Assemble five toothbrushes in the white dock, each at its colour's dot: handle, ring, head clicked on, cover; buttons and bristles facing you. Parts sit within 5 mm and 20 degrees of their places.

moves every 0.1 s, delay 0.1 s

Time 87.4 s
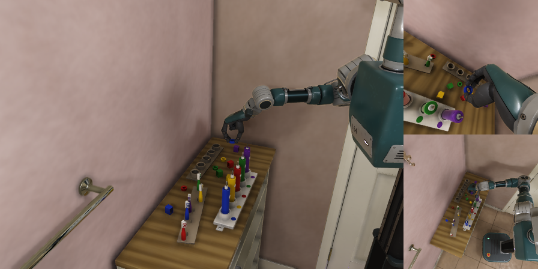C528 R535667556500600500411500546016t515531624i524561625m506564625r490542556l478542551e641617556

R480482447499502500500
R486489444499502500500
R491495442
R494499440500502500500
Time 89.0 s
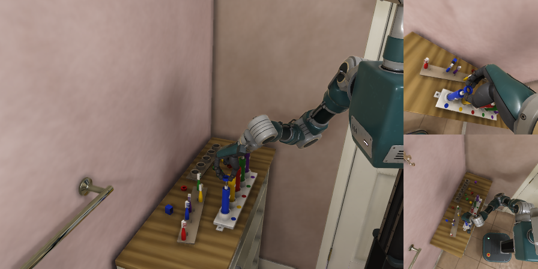C528 R524666489500600500416500554016t515531624i524561625m506564625r490543556l478542551e600647532

R502501498
R503503498
R503508498
R502511499
R502513499
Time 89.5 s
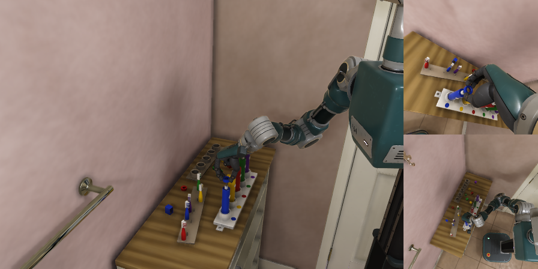C528 R524667489500600500415500553016t515531624i524561625m506563625r490543556l478542551e601647532

R501512499
R501511499
R501509499
R501507499
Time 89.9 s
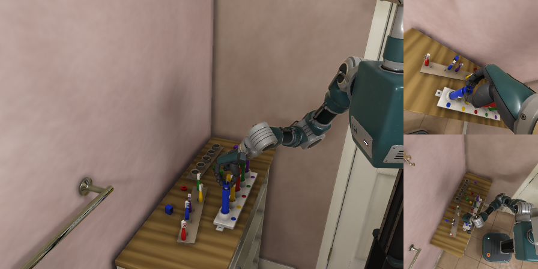C528 R525672489500600500416500553016t515531624i524561625m506563625r490543556l478542551e603648532

R501507499
hold
hold
hold
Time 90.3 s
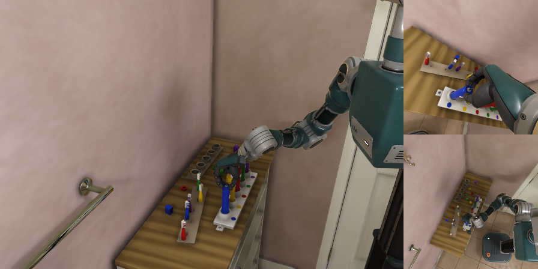C528 R525675489500600500416500554016t515531624i524561625m506563624r490543556l478542551e604648531

R501500499t500509497i499497499m500495498
R501499499t500503500i500499500m500498500
Rt500499500i500501500m500501500
R501498499t500499500i500501500
R501493499t500499500i500502500m500502500
R500485500t500498500i500503500m500503500
R496473504500501500500t500495500i500507500m500506500r500499501l500499501
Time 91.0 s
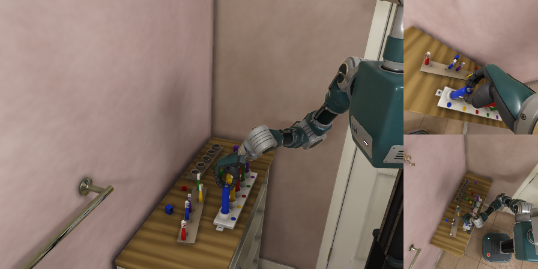C528 R525674489500600500416500553020t515529624i524563625m506565625r490543556l478542551e604648532

R490467511500504500500t500493500i500508500m500506500r500498504
R479475524500506500500l501498505
R470491536500507500500r500499507l501499504e487488511
R466509542501507500500i500502500m500501500e493489512
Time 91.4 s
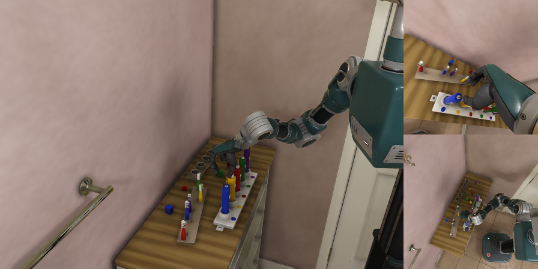C528 R520663494500600500418500557033t515522624i524571625m506571625r490541559l478540553e598646532

R467521542501508500500r500500504l501498503e496493508
R470531538500508500500r500500502l500499503e498498503
R471535536500508501500r500500502
R472538534501507501500
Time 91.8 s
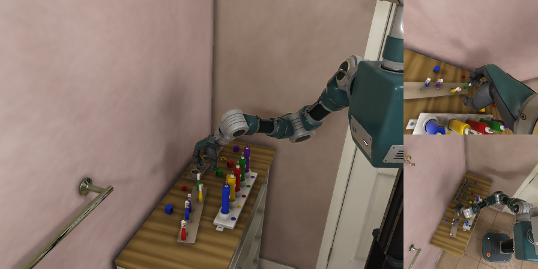C528 R506670511501600500425501566036t515521624i524573625m506572625r490540565l479538557e595643535

R472539534501507501500l500500501
R472540533500507501500l500500501
R474541532500507501500
R479542526501507501500
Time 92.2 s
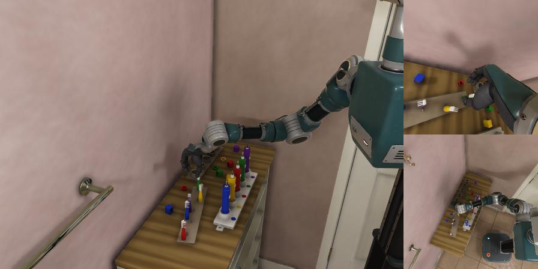C528 R494686525501600500432501573036t515521624i524573625m506572625r490541566l478539559e591644532

R484541519501506501500
R491533510501504501500
R497522504501502501500
R500511499
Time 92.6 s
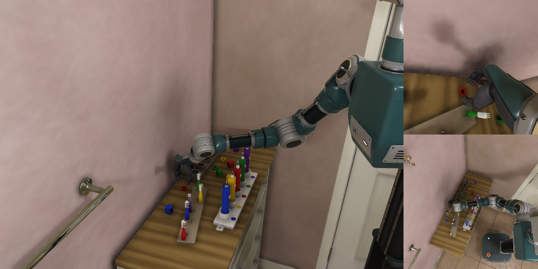C528 R487701534501600500438501578036t515521624i524573625m506572625r490541566l478539559e585645527

R501504499
hold
hold
hold
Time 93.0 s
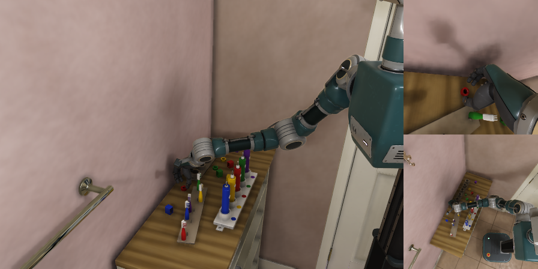C528 R486705534500600500438500579036t515521624i524573625m506572625r490541566l478539559e585646526

hold
R502499498
hold
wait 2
Re497494507
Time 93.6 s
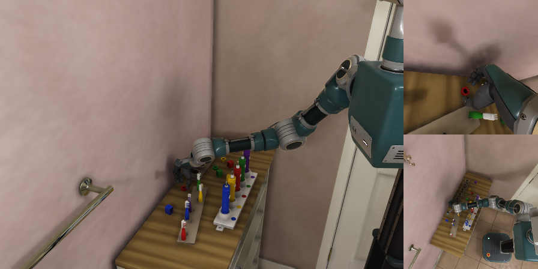C528 R487705534500600500438500579036t515521624i524573625m506572625r490541566l478539559e585646526

Re494487515
R501499500e493483519
Re492482519
Re491482518
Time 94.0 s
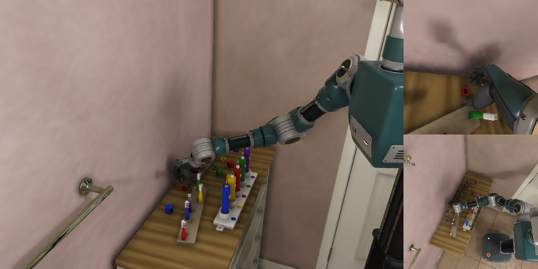C528 R487705534500600501438500579036t515521624i524573625m506572625r490541566l478539559e584642530

Re490482516
Re490482514
R501499499e492484511
Re495491506
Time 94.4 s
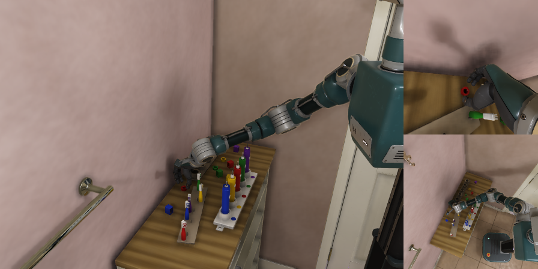C528 R487705534500600501438499579036t515521624i524573625m506572625r490541566l478539559e580635537

hold
hold
R501499499
hold
R501501499t500503500i500497500m500497500
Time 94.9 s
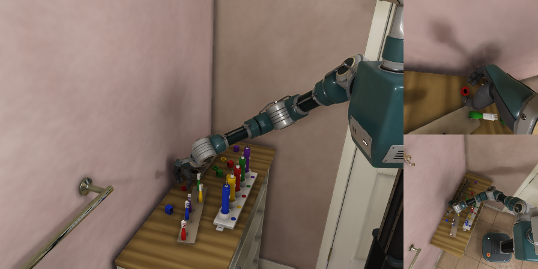C528 R487705534500600500438500579036t515521624i524573625m506572625r490541566l478539559e579632539

R501503499t500505499i500499500m500499500r500500499
R501504499t500502500i500498500m500499500r499500500
R501505499t500503500m500499500
R501505499t500506499i499497500m500497500r500500498l501501499
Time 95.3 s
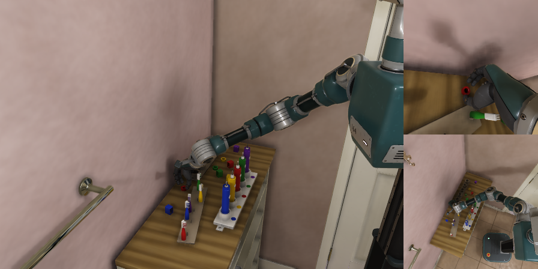C528 R487707534500600500438500579031t515525624i524571625m506571625r490540566l478539559e579633538

R501505499t500501500i499500500m500500501r501500500l501500500
R501505499t500498500i500499500m500500501
R501506499r500500501l500500501
R501504498
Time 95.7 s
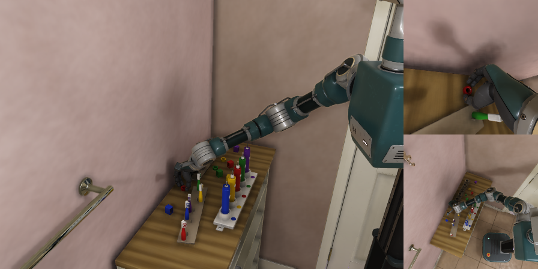C528 R487709535500600501438500579028t515526624i523569625m506570626r491540566l479539559e579634537

R501499499
hold
R501499499
Rm500500499
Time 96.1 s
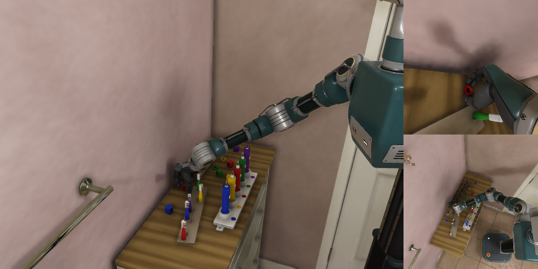C528 R486709535500600501438499579029t515525624i524569625m506569626r490540566l479539560e579634537

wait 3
Rt500504500i500496500m500496500
hold
Ri500496500
Rt500503500i500496500m500496500
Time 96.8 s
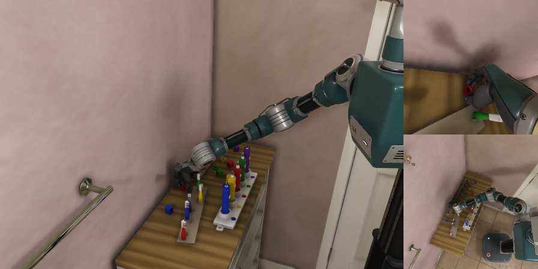C528 R486709534500600500438500579023t515528624i524566625m506566625r490540566l479539560e579634537

Rt500503500i500496500
Rt500501500i500496500m500496500
Ri500499500m500501500
Rt500505498i499498499m500499499r500500499l500500499
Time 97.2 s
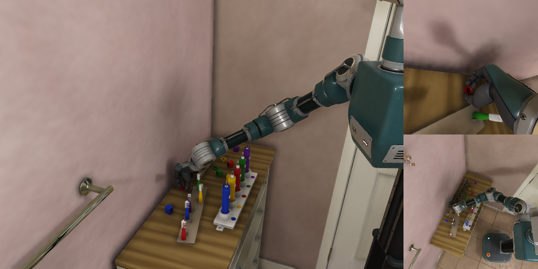C528 R486709534500600500438500579019t515528624i524563626m506563625r490540566l479539560e579634537

Rt501511497i499496498m500497498r500500497l500500497
Rt501513497i499494498m500495498l501500497
R501495498r500500497
R502489498t501511497r500500497l501501498
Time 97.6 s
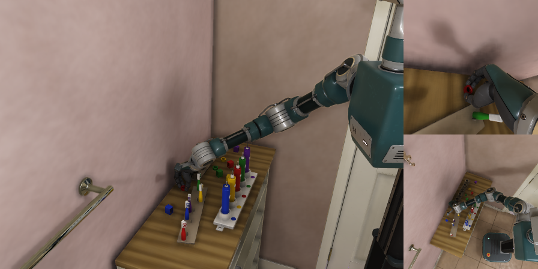C528 R486709535500600500438500579017t515531624i524563625m506563624r490540563l479539557e579634537

R501476499500499500500t501507498i499495499m500496499l501500498
R501464500500497500500t501506498m500497499r500500497l500500498
R503453499500494500500r500500497l500500498
R508448497500493500500l500500498
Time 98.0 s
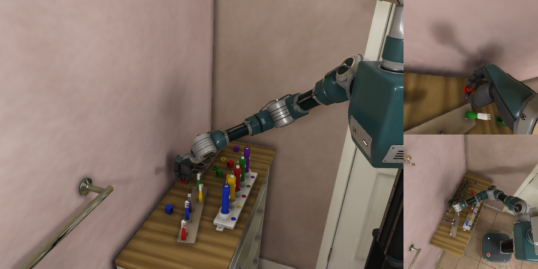C528 R487699534500600500436499577018t515530624i524563625m506563625r490540560l479539554e580631541

R517448494500492500500t501508498r500501497l500501498e515476527
R528453492500492499500t501510498m500496499
R539463489500492499500t501511497i499494498l500501499
R547472487499493500500r499501499l500501499
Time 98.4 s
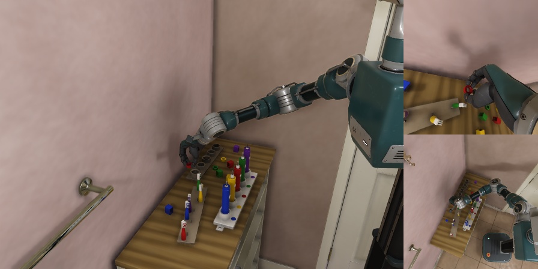C528 R493681533500600501429499570018t515530624i524563625m507563625r490541557l479540552e586622551

R551479485499493500500m499495498
R553481485500493499500r499501499l500501499
R553482485500493499500r500502499
R552483485499494499500
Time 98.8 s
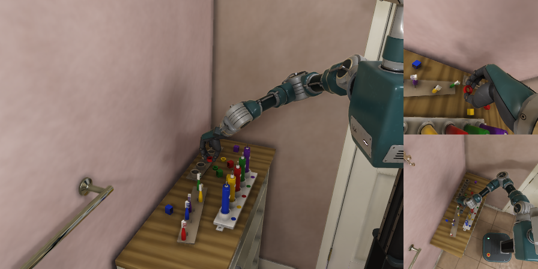C528 R515670527500600501421499562017t515531624i524563625m506562625r490542556l478542551e599613561

R550486486499494499500
R546489487500494499500
R535496490500495500500
R522502493t501510498m500496499
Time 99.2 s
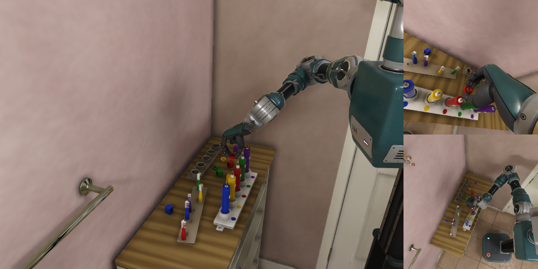C528 R534664523500600501416499555017t515531624i524563625m506562624r490543556l478542551e610598567

R510505496t501508498i499495498m500497499
R504503498500499499500t501507499i499495499m500498500
Rt501507498m500498499
Ri500496499
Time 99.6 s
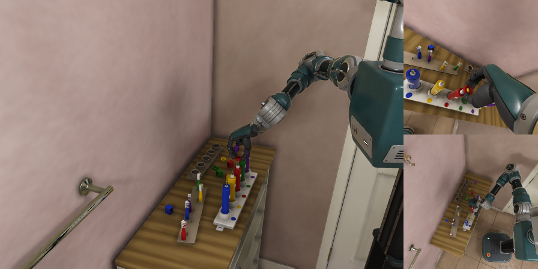C528 R538666522500600500415500553018t515530624i523563625m506563625r490543556l478542551e612595568

hold
R500501499
R500503499
R500507499
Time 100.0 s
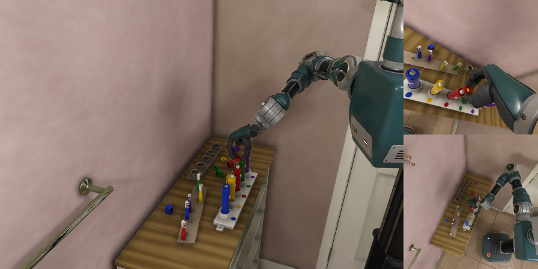C528 R538666522500600500415500553018t515530624i524563625m506563625r490543556l478542551e612595568

R501510498
R501512498
R501512498
R501511499
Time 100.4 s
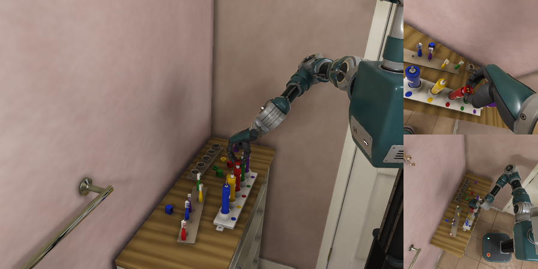C528 R538670521500600500415500553018t515530624i524563625m506563625r490543556l478542551e612597568

R501509499
R501508499
R501507499
R501506499t501509498i499494498m500497499e499498501
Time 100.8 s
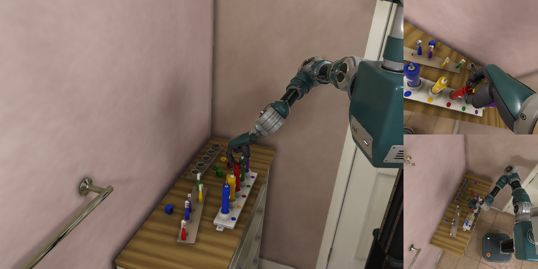C528 R538674522500600500415500553017t515530624i524563625m506563624r490543556l478542551e612600567

R501503499t501510497
Rt501511497m500496499
hold
Rt501510498
Rt500504499i499497499m500499499
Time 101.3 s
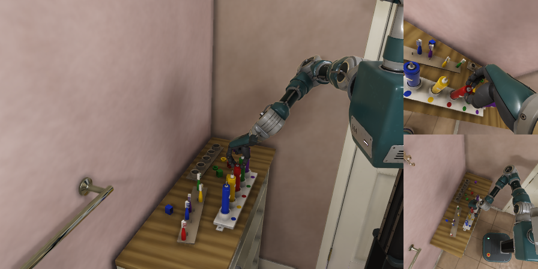C528 R538675522500600500415500553017t515530624i524563625m506562624r490543556l478542551e611600567

R501500499t500499500i500501500m500501500
hold
R500499499t500499500i500502500m500502500
R500495499t500498500i500502500m500503500
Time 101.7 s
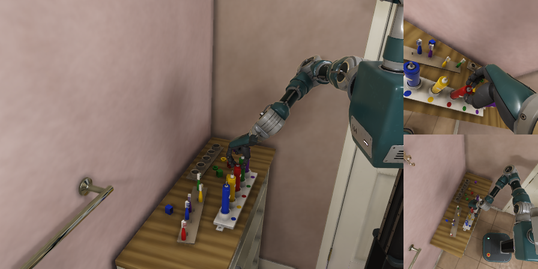C528 R538675522500600500415500553020t515529624i524564625m506563624r490543556l478542551e611600567

R501488499t500496500i500504500m500504500
R501478500500504500500t500493500i500507500m500507500r500498504l500498504
R499469503500509500500m500506500r500499503l500499503
R495471513500515500500m500504500r500498506l501498506
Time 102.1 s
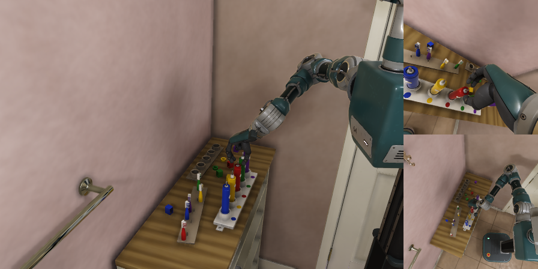C528 R538669522500600500417500556031t515523624i524570625m506569624r490542558l478541553e611598568

R492481525500519500500m500502501l501500503
R489493533500522500500r500500504l500500503
R489503535500523500500r500500502l500500502
R489512533501523500500r500500502
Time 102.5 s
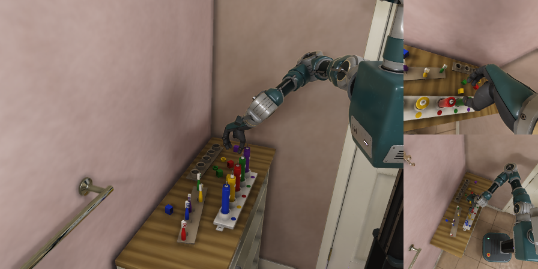C528 R534663533500600500435501576036t515521624i524572625m506572625r490541563l478540557e611595568

R490520530501523500500r500500502
R490525528501523500500r500500502l500500501
R491529528501523500500r500499501
R492531527501523500500r500499501
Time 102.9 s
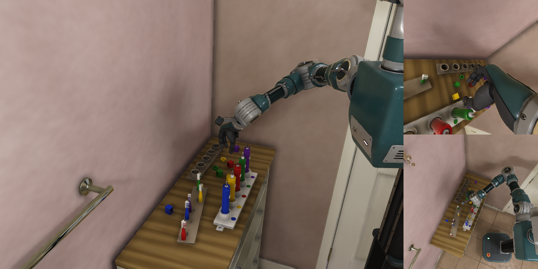C528 R529671545501600500463500593036t515521624i524572625m506572625r490541565l478540559e607603566

R492531527501523501500
R491530527501523501500l501499501e486523488
R491530527500522501500
R491531527500522500500
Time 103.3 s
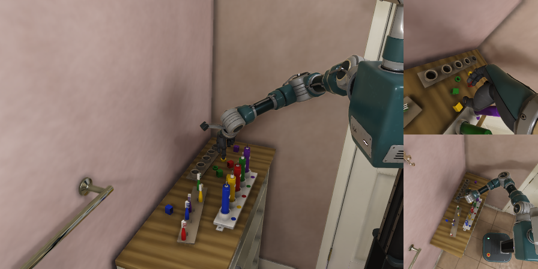C528 R525684557500600500495500600036t515521624i524572625m506572625r490540566l479539559e603613561

R491531527501523500500
R491531525501522500500
R493530523501520500500
R496527517501515500500
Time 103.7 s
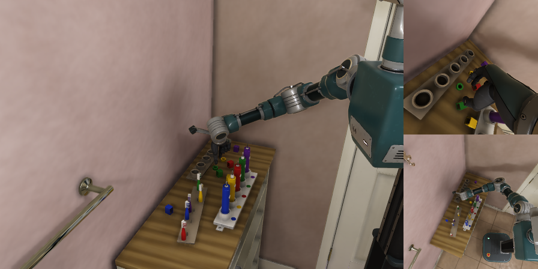C528 R521696567500600500523500597036t515521624i524572625m506572625r490540566l479539560e595623554

R498520509501510501500
R500511503
hold
R501500500500500500500
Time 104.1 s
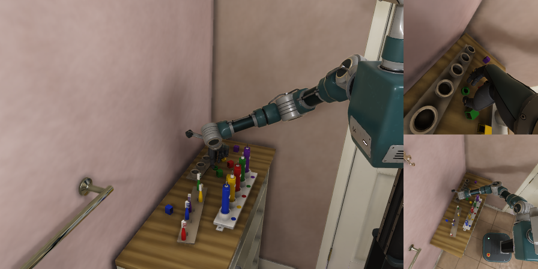C528 R520705572500600500538500593036t515521624i524572625m506572625r490540566l479539560e589628548

hold
hold
Rm500499500
R501500498t501501500
R502503499t501505499i499498500m500497499r500500499l500500499
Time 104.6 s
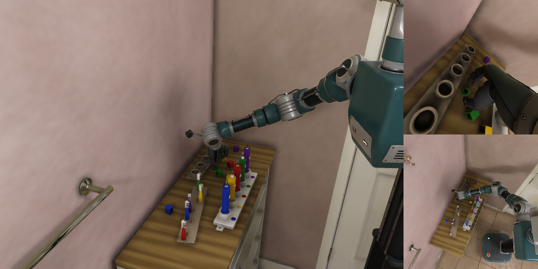C528 R520705572500600500538500593036t515521624i524572625m506572625r490540566l479539560e589628548

R502505499t500503500i500497500m500498500r499500500l500501500
R501505499t500503500i500499500m500498500r500500499
R501505498t500498501m500500501r500500501
R501505498t500501500i500500501m500499500
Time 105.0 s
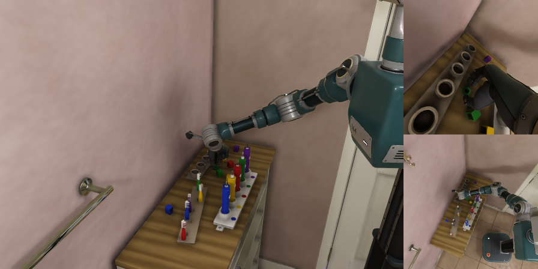C528 R520707572500600500538500593030t515524624i524570625m506570625r490540566l479539559e589629547

R502505499t500499500i500501500l500499500
R501505499t500502500i500499500m500498499
R501503499t500500501m501500500
R501501499
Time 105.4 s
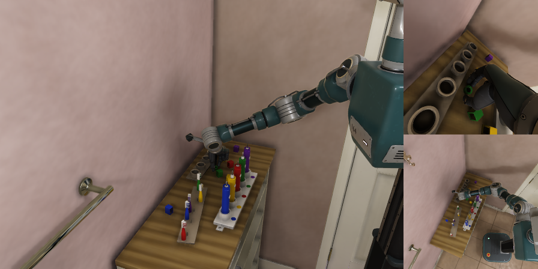C528 R520709572500600500538500593030t515524624i524570625m506569625r490540566l478539560e588630546

R501499499t500503500i500499500m500499500r500500499
Rt501508498i499496499m500497499r500500497l501501498
Rt501513497i499493499m499494498
Rr500500497l501501497
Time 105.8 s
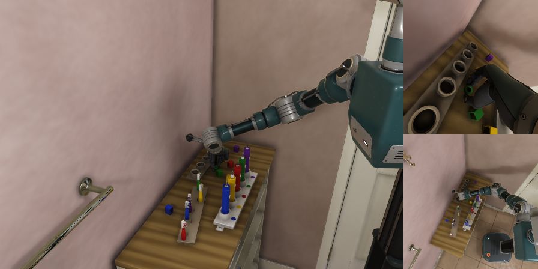C528 R520709572500600500538500593026t515527624i524569625m506568625r490540565l479539559e588630546

Rt500507498m500494499r500500497
Rt500507498i500496499r500500497l500500498
Rt500504499i500497499m500496499r500500497l500500498
Rt500507498i500496499m500495499r500500497l500500498
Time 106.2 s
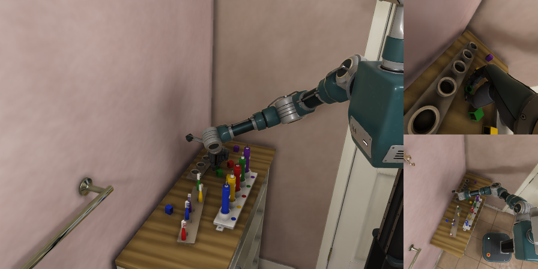C528 R520710572500600500538500593018t516532623i523565625m506565625r490540562l479540556e588630546

R501496499t500504499i500498500m500497499l500501498
R501490499500499500500t500505499m500496499r500501497l500501498
R503480496500496500500i500497500l500501498
R507468491500491500500t500506499l500501498
